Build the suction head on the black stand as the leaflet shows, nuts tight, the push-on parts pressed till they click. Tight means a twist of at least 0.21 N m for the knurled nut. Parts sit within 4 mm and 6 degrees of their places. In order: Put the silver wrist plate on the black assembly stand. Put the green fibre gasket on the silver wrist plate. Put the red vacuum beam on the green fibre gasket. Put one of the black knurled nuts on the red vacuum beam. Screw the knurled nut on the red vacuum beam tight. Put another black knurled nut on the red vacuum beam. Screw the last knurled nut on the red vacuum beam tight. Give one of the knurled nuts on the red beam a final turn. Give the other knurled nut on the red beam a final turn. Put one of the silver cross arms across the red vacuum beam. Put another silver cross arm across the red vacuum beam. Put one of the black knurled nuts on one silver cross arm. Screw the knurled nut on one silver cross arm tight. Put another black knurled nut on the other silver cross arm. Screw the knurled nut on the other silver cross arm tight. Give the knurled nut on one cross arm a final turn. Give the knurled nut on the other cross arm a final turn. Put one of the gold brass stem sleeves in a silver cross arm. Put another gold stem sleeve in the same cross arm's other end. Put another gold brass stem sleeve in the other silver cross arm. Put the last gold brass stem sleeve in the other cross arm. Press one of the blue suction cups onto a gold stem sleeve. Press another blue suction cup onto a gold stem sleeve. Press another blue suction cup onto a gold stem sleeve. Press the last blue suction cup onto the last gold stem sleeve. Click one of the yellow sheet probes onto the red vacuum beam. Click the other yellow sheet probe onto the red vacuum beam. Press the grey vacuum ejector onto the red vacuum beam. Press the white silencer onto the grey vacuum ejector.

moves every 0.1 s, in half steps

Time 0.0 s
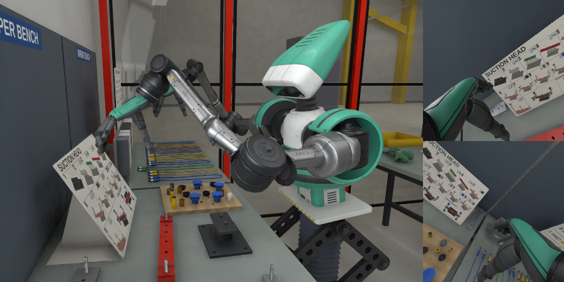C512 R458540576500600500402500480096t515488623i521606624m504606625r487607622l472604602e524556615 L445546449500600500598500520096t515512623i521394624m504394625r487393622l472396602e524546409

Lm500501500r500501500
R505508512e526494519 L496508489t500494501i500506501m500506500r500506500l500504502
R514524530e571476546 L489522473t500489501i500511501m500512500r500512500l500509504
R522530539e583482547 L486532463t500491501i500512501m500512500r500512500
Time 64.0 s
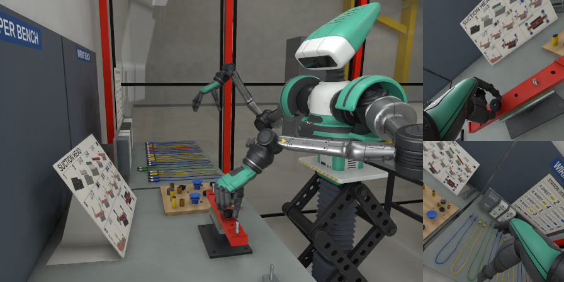C512 R496541630499600500402499479096t515488623i521606624m504606625r487607622l472604602e570557645 L512592451499600500598501521004t500467624i530441626m506455569r490459562l478460556e606538405

Lt499504500i501496500
Lt506507500i494493500
Lt514508500i487492500
Lt516507500i484494500
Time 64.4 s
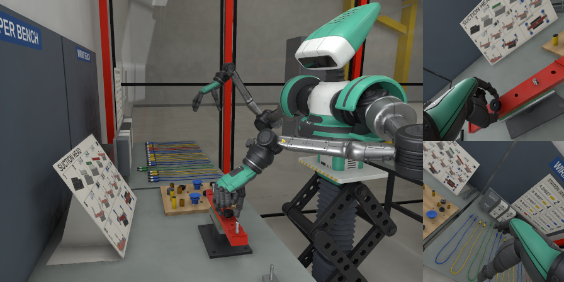C512 R496541630499600500402499479096t515488623i521606624m504606625r487607622l472604602e570557645 L512592451499600500598501521016t509475624i522432626m506455569r490459562l478460556e606538405

Lt512502500i490499500
Lt505494499i496507499
Lt502487498i501513498
Lt500486497i501514497
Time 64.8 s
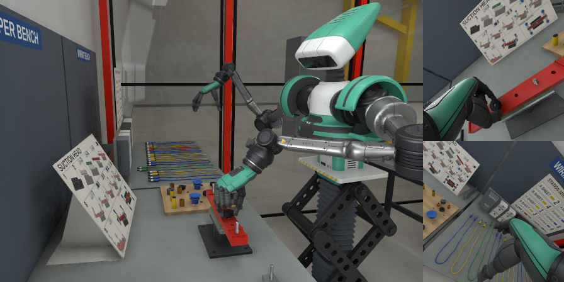C512 R496541630499600500402499479096t515488623i521606624m504606625r487607622l472604602e570557645 L512592451499600500598501521012t516472624i515435626m507455569r490459562l478460556e606538405

Lt498489497i502513497
Lt497489497
Lt496488497i504513496
Lt496487497i505513496
Lt495486497i505514496
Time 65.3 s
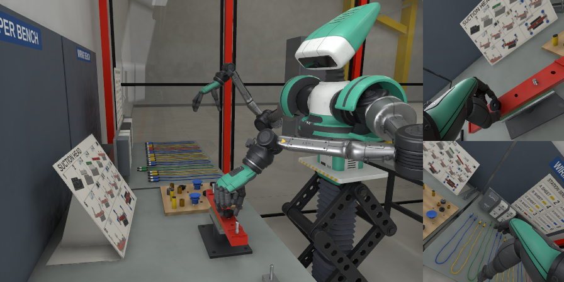C512 R496541630499600500402499479096t515488623i521606624m504606625r487607622l472604602e570557645 L512592451499600500598501521012t512472624i519436626m506455569r490459562l478460556e606538405

Lt496485497i504514496
Lt498484498i503515496
Lt500484498i501515496
Lt502485498
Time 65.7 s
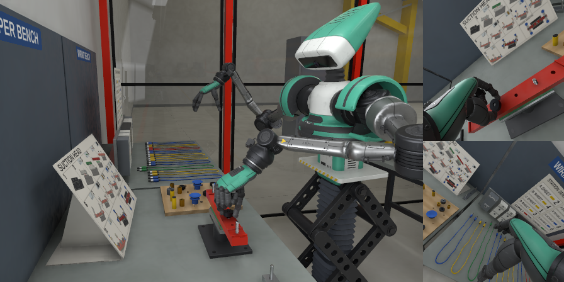C512 R496541630499600500402499479096t515488623i521606624m504606625r487607622l472604602e570557645 L512592451499600500598501521007t504469624i527439626m506455569r490459562l478460556e606538405

Lt496498500i502501500
Lt495501500i504498500
Lt497503500i503497500
Lt503506500i497494500
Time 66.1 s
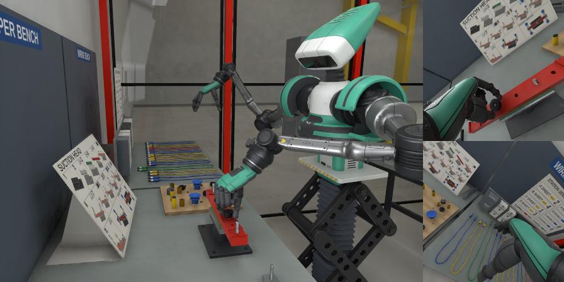C512 R496541630499600500402499479096t515488623i521606624m504606625r487607622l472604602e570557645 L512592451499600500598501521006t498468624i532439626m506455569r490459562l478460556e606538405

Lt511508500i489492500
Lt516508500i484493500
Lt514504500i488497500
L500500500t508497499i494504499
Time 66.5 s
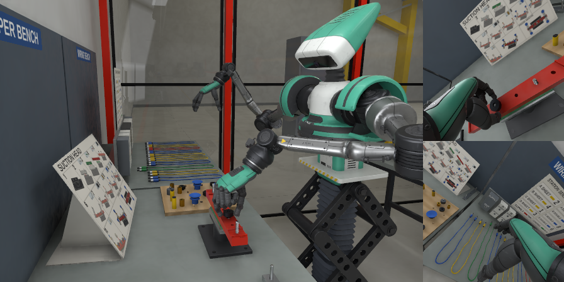C512 R496541630499600500402499479096t515488623i521606624m504606625r487607622l472604602e570557645 L512592451499600500598501521019t514477624i517431626m506455569r490459562l478460556e606538405

Lt503490498i499511498
Lt501486497i501514497
Lt498488497i502513497
Lt497488497
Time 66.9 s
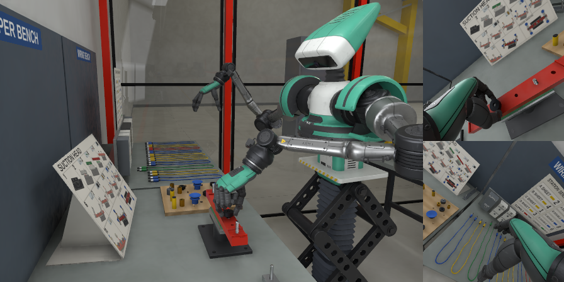C512 R496541630499600500402499479096t515488623i521606624m504606625r487607622l472604602e570557645 L512592451499600500598501521013t516473624i515435625m507455569r490459562l478460556e606538405

Lt497488497i504513497
Lt496487498i504513497
Lt496486497i505514496
Lt496484497i504515496
